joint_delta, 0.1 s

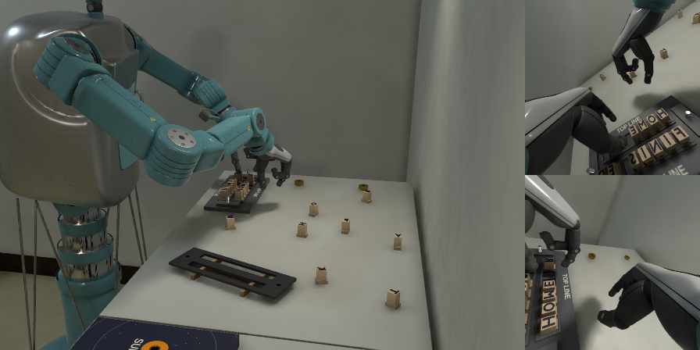R joints 64 30 -73 102 47 -56 45, 504 -20 73, -13 22 -97, 87 49 0, 19, tips 15 23 124, 15 71 126, 7 44 73. L joints 58 40 -74 127 25 -82 75, 439 91 83, -2 -12 -99, -99 13 0, 19, tips 15 -23 124, 15 -71 126, 6 -43 74. Torso joints 267. Base. Camera 460 -1396 564, 1 95 -32, 100 -2 0

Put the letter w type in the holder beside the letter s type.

R462561539542402451657499t500500500i499500500m500500501 L488376480469437407581499t500501500i500500500m500500500 B500500500
